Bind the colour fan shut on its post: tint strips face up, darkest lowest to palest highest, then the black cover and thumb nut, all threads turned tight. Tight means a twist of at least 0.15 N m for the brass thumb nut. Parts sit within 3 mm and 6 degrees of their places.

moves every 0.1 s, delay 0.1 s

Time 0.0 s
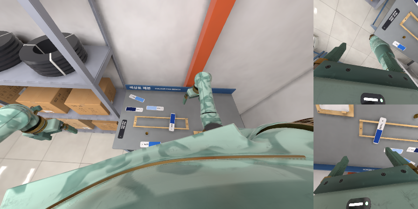C559 R561656351500600500403500474110e559608279 L379633287500600500596500526110e368567216 E485559

hold
E502490
E507467
E512440
E515426
E513434
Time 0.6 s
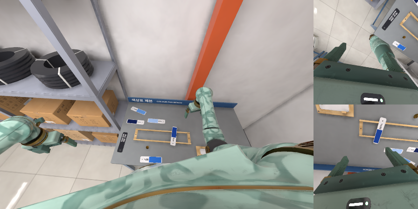C550 R565659347500600500403500477110e560611275 L381636288500600500597500523110e367570218 E486550

hold
hold
hold
hold
hold
hold
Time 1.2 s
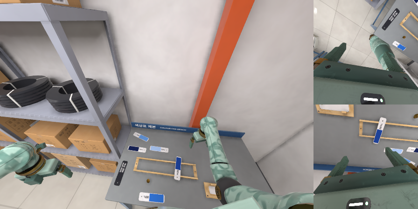C540 R570663342500600500402500481110e562614270 L383640290500600500598500519110e367574221 E489539

hold
L499492499
L497482497
L496472495
L495464494
L494461494
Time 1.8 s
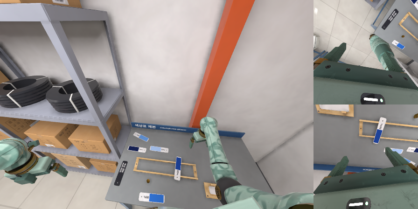C540 R570663342500600500402500481110e562614270 L382631289499600500598500519110e364569220 E489539

L494462494
L495470496
L497480497
L498490498
hold
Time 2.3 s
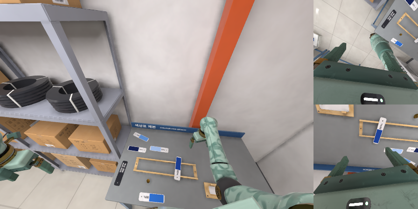C540 R569663342500600500402500481110e562614270 L379615287500600500598500520110e361556217 E489539

hold
L501500500
R496498502500499501500
R486496508501496502500
R472494516502491504500e497496511 L500500500
R458490522503487506500e497493517
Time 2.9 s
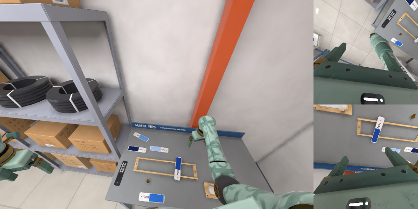C540 R565662345498600501403498477110e560614271 L379615287500600500598500519110e361556217 E489539

R446485526503483507500e495489522
R437481527503479508500e493485527
R431477525504476508500e491482531
R429475521503475508500e490479532
R431474516502474506500e490475534
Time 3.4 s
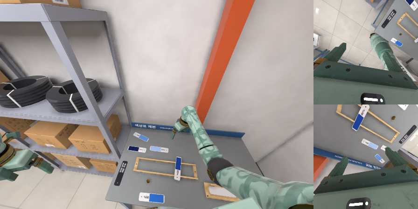C540 R533653359484599503419489442110e557607284 L379615287500600500598500519110e361556217 E489539

R437474512502474504500e490471535
R447475508501476502500e491467533
R459477506500478500500e491465531
R473480507500481497500e492464528
R486482509501485495500e495464525
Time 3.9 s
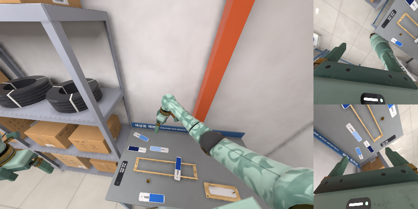C540 R504640364482598496453488413110e552591303 L379615287500600500598500519110e361556217 E489539

R497482513501489494500e495463522
R506481516501493494500e495464519
R512481518502495494500e497467515
R515481519502497494500e498470511
R516482517502499495500e498475509
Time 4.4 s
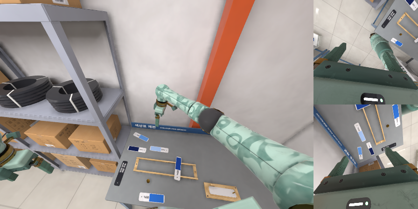C540 R506631373494600497467495406110e549571314 L379615287500600500598500519110e361556217 E489539

R515484515502501496500e499480506
R512487512502501497500e499484504
R508492508
R504496504501500500500
R501498500501500500500
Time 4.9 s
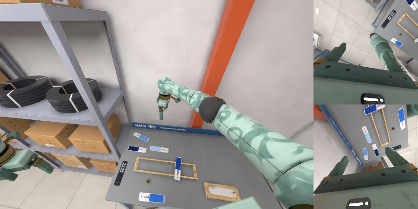C540 R512624380500600499466499406110e548561317 L379615287500600500598500519110e361556217 E489539

hold
hold
R500500500
R500500500 B501504505
B502514516
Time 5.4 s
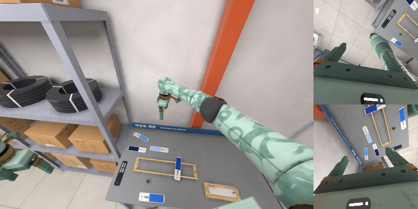C540 R512624380500600500466500406110e549561317 L379615287500600500598500519110e361556217 E489539

B504525531
B505534542
B506538546
B505536542
B504527532
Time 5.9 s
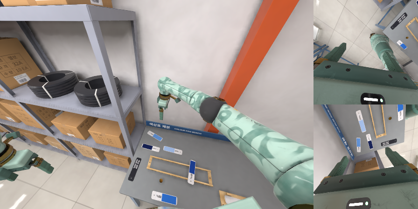C540 R512624379500600500466500406110e553561316 L380615287500600500598500519110e364556219 E489539

B503516519
hold
hold
hold
hold
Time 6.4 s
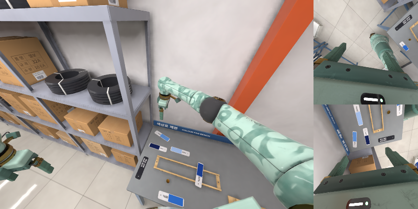C540 R512624380500600500466500406110e547561317 L379615287500600500598500519110e360556217 E489539

hold
hold
hold
hold
hold
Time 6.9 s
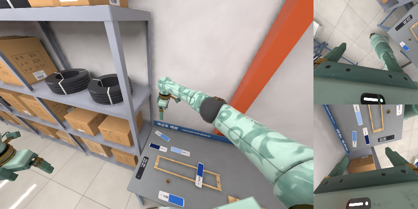C540 R512624380500600500466500406110e549561318 L380615287500600500598500519110e361556217 E489539

hold
R498500499 L499501499
R499502499 L499503499
R500506499e500509499 L500506499e500504500
R501510500e500515499 L501509500e499508500
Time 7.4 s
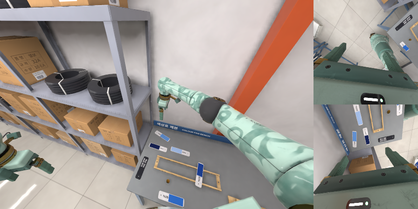C540 R512624380500600500466500406110e549561317 L380616287500600500598500519110e361556217 E489539

R501513500e500517500 L501512500e499511501
R500514500e499518499 L500514500e500513500
R500518500e499520499 L500518500e500516500
R500521499e499523499 L500521499e500519500
R500524499e498524499 L500523499e500520500
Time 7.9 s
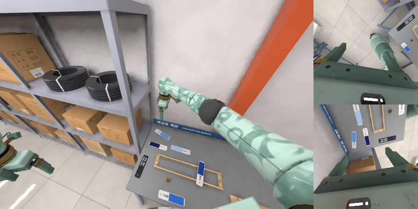C540 R512624379500600500466500406110e548562317 L380616287500600500598500519110e361554217 E489539

R500523500e498523499 L500523500e500519500
R500521500e499523499 L500521500e500519501
R500520500e500522500 L500519500e500519500
R500520500e500522500 L501520499e500520500
R501522499e500523500 L501522499e500521500
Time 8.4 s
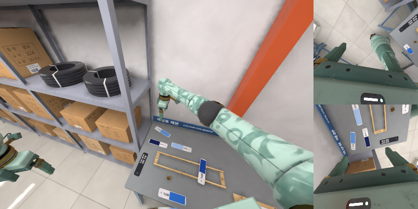C540 R512625379500600500466500406110e547563316 L379616287500600500598500519110e361553217 E489539

R501521499e500522499 L500521500e500520500
R500518500e500520500 L500518500e500518500
R500518500e500521500 L500519499e500519500
R500519500e500522500 L500519499e500519500
R500520500e500522500 L501520500e500519501
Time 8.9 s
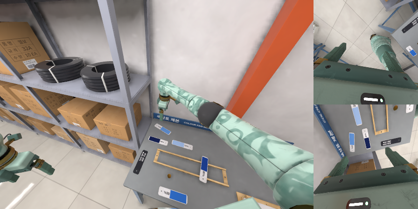C540 R512626379500600500466500406110e547564316 L379617286500600500598500520110e361553217 E489539

R500520500e501522500 L501520500e500520501
R501521499e501523500 L500520500e500520500
R501519499e501521500 L500519499e500518500
R500518499e500519500 L500518499e500517500
R500517500e500519501 L500517500e500516501
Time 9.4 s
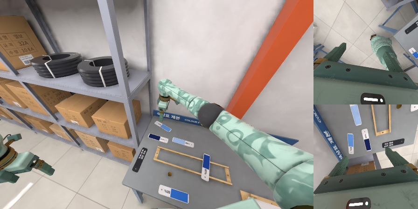C540 R512626378500600500466500406110e548566315 L380617286500600500598500520110e361553216 E489539

R500518500e501521501 L501518500e499517501
R501520500e501523501 L500520500e499519500
R501519499e502522501 L500519499e500519500
R500518499e501520501 L500517499e500517500
R500517500e501519501 L501516500e499516501
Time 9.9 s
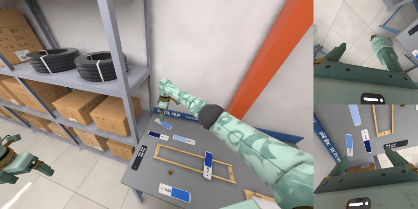C540 R512626378500600500466500406110e548567315 L380617285500600500598500519110e361552216 E489539

R500517500e501521501 L500517500e499516501
R500518500e502522501 L500519500e499517501
R500520499e501522501 L500521499e499518501
R500518499e501521501 L500518499e499517501
R500518500e501520502 L500517499e499516501
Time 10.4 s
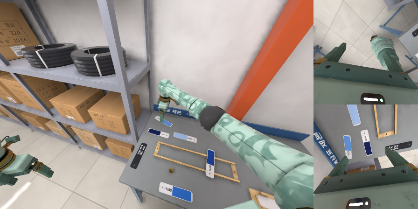C540 R512626377500600500466500406110e549568314 L380617284500600500598500520110e360551215 E489539

R501518500e502521502 L500517500e499516501
R501518500e503522502 L501518500e499516501
R500518500e502522502 L501518500e499516501
R500520499e502523502 L500519500e499517501
R500520499e502523502 L500520499e499517501
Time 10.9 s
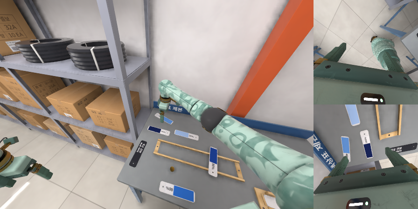C540 R513626375500600500466500406110e551569313 L380617282500600500598500519110e360549214 E489539

R501519499e502523502 L500519499e499516501
R500518500e502522502 L500518500e499515501
R500518500e502522503 L500518500e499515502
R500518500e503523503 L500518500e499515502
R500519499e503524503 L500519499e499515501
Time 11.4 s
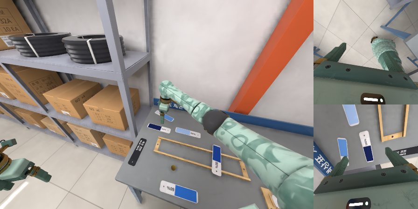C540 R513626373500600500466500406110e553571312 L381617280500600500598500519110e360548212 E489539

R500520499e503524502 L501520499e499515501
R501519500e503523503 L501519500e499515502
R501517500e503523503 L500517500e499514502
R500515500e504522504 L500515499e499511501
R500512499e504520504 L500512499e499509501
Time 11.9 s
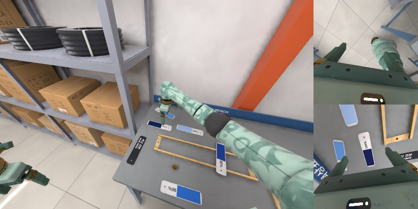C540 R514625370500600500466500406110e555573311 L381616277500600500598500519110e360545210 E489539

R500509499e503515503 L500509499e499507501
R500505500e501508502 L500506500
hold
hold
R500508499500500500460
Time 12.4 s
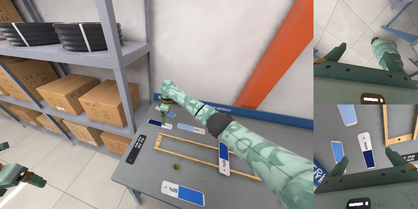C540 R514623368500600500466500406110e557575310 L382614276500600500598500519110e360542208 E489539

R500516499500500500460
R500524499500500500460
R500530500500500500482
R500531500
R499528500
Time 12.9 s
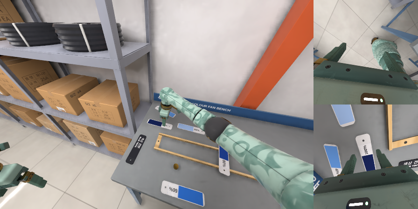C540 R514635368500600500466500406059e555578309 L382614276500600500598500519110e360543209 E489539

R500521499
R500515499
R501507500
hold
hold
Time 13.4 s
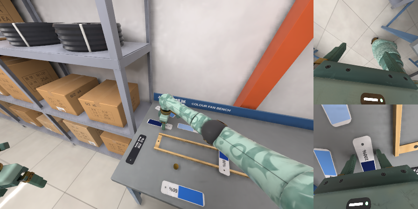C540 R514643369500600500466500406060e552580308 L382615276500600500598500519110e360543209 E489539

R500500500500500500478
hold
hold
hold
R501499499
R501490499
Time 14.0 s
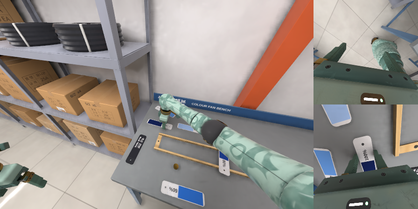C540 R514643369500600500466500406045e552580308 L382615276500600500598500519110e360543209 E489539

R502478499500500500490
R509466497
R521459494
R537464490499498500500
R551475486499496500500 L501499499
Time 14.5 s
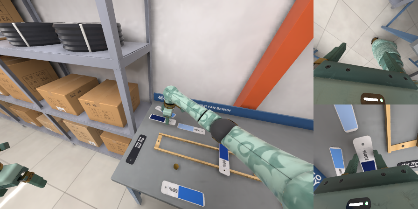C540 R520628367500600501466501406045e561579308 L382615276500600500598500519110e361543209 E489539

R558485483499496500500
R560493481499495500500
R561498481499495500500
R561500482499495500500
R561501482499495500500
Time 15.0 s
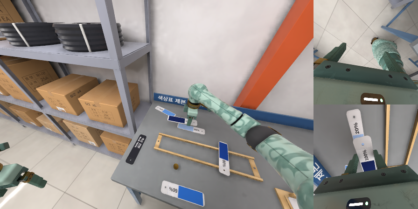C540 R551622357500600501475501403045e590580300 L382614276500600500598500519110e360542209 E489539

R561501482499495500500
R561500482499495500500
R560500482499495500500
R560500482500495500500e533487468
R561500482500495499500e530485468
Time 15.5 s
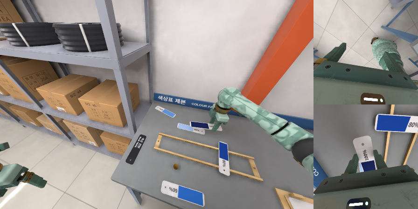C540 R585622347499600500485500401045e613574283 L382614276500600500598500519110e360542209 E489539

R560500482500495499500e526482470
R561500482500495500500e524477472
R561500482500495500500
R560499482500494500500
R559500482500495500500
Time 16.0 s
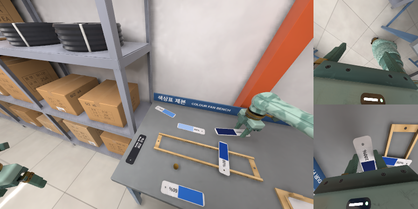C540 R618622337499600500494500400045e627563267 L382614276500600500598500519110e360542209 E489539

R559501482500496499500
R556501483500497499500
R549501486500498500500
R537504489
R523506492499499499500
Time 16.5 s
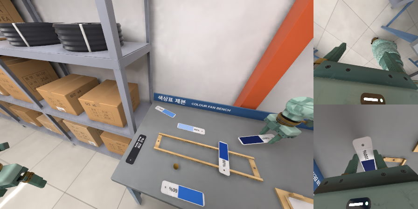C540 R647623328499600500500500400045e632547261 L382614276500600500598500519110e360542209 E489539

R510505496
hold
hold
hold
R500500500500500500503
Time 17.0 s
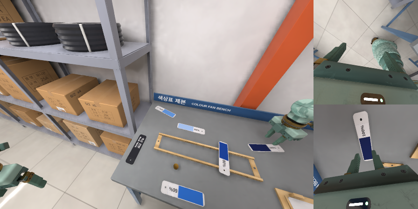C540 R651625327500600499501499400035e632549260 L382614276500600500598500519110e360542209 E489539

hold
R503500499500500500522
R509503499500501500500
R517508499500502500500
R523515499500503500500
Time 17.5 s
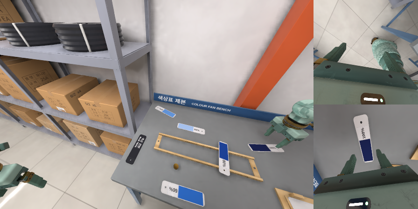C540 R654626327500600500500500400060e632551260 L382614276500600500598500519110e360542209 E489539

R523520498500503500500
R514520499
R505516499500501499500
R502508499
hold
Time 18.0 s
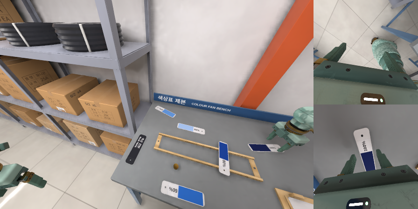C540 R662635326499600499496499400060e628564264 L382614276500600500598500519110e360542209 E489539

hold
R500504500
R500510501
R501514501
R501515500
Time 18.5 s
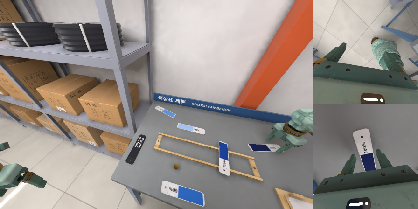C540 R662638326500600499496499400060e627566265 L382614276500600500598500519110e360542209 E489539

R500512500
R500509500
R500504500
hold
hold
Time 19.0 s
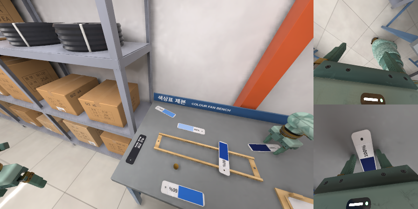C540 R662643326500600500496500400060e625569267 L382614276500600500598500519110e360542209 E489539

R500501499500500500477
hold
hold
hold
R500499499
R500492499
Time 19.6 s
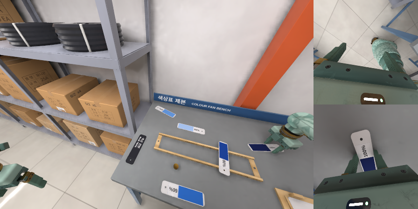C540 R662643326500600500496500400045e625569267 L382614276500600500598500519110e360542209 E489539

R499483500
R494471500500499500500
R488464500500498500500
R478467500500497501500
R471475501500497501500
